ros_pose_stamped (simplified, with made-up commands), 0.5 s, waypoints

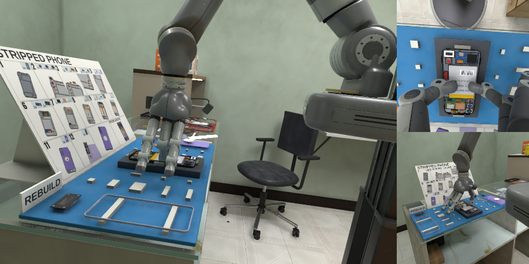R 472 200 36, 0 0 -100, -27 96 0, 20, tips 0 -23 157, 30 123 158, 0 21 159, -30 125 157. Base. Camera 192 749 240, 34 -92 -21, -93 -37 10
pose: {position: {x: 0.4719, y: 0.2004, z: 0.0359}, orientation: {x: -0.135, y: 0.991, z: 0.001, w: 0.001}}
gripper: {position: 0.0201}
thumb: {thumb_x: 0.0000, thumb_y: -0.0226, thumb_z: 0.1572}
index: {index_x: 0.0303, index_y: 0.1235, index_z: 0.1582}
middle: {middle_x: 0.0000, middle_y: 0.0208, middle_z: 0.1592}
ring: {ring_x: -0.0303, ring_y: 0.1249, ring_z: 0.1569}
base: {forward: 0.0000, left: 0.0000, turn_left: 0.000}

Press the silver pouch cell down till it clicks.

pose: {position: {x: 0.4720, y: 0.2010, z: 0.0239}, orientation: {x: -0.139, y: 0.990, z: 0.002, w: 0.002}}
gripper: {position: 0.0052}
thumb: {thumb_x: 0.0000, thumb_y: -0.0221, thumb_z: 0.1567}
index: {index_x: 0.0303, index_y: 0.1189, index_z: 0.1617}
middle: {middle_x: 0.0000, middle_y: 0.0180, middle_z: 0.1584}
ring: {ring_x: -0.0303, ring_y: 0.1193, ring_z: 0.1619}
base: {forward: 0.0006, left: 0.0000, turn_left: 0.000}
